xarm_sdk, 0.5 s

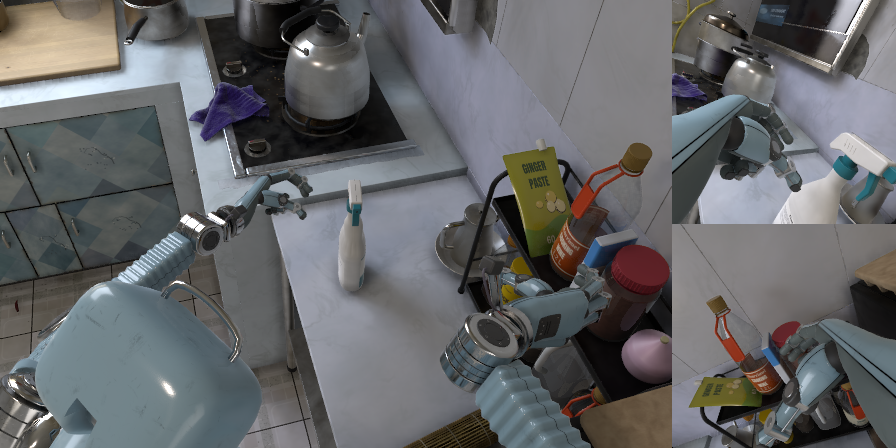R 499 -350 506, 78 46 -43, 43 -89 -16, 108, tips 16 23 126, 25 155 127, 7 155 127, -11 156 122, -28 156 103. L 733 132 242, 26 -86 -44, -96 -26 -6, 49, tips 16 -56 128, 25 -122 128, 7 -122 127, -9 -63 71, -20 -61 63. Camera -143 -274 1236, 63 23 -74, 37 -93 2
right.set_servo_cartesian([498.9, -350.5, 506.3, -159.5, -62.9, 7.5])
right.set_gripper_position(850)
right.move_thumb(16.1, 22.8, 126.3)
right.move_index(24.9, 155.3, 127.3)
right.move_middle(6.5, 155.1, 127.3)
right.move_ring(-11.4, 155.8, 122.5)
right.move_little(-28.0, 155.9, 103.0)
left.set_servo_cartesian([732.8, 132.2, 241.7, -172.4, -63.6, -81.4])
left.set_gripper_position(385)
left.move_thumb(16.2, -56.3, 127.8)
left.move_index(25.1, -121.6, 127.6)
left.move_middle(6.7, -121.8, 126.8)
left.move_ring(-9.3, -63.1, 71.4)
left.move_little(-20.4, -60.6, 62.9)

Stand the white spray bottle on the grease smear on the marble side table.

finish()
